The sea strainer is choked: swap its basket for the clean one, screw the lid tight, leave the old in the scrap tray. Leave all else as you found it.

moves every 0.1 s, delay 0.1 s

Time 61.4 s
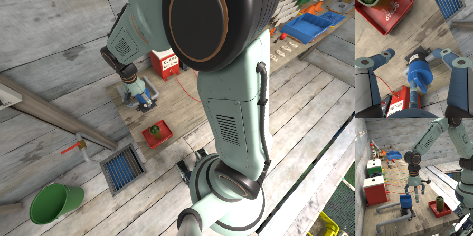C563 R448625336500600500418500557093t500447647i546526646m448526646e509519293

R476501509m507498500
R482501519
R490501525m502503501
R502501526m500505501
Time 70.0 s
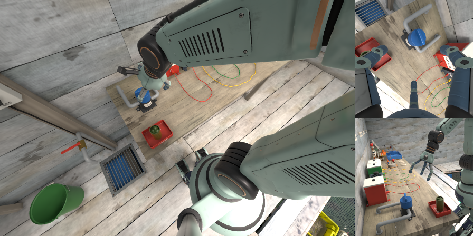C563 R468594334465587536545482588120t500432647i559534647m441534647e551503261

done
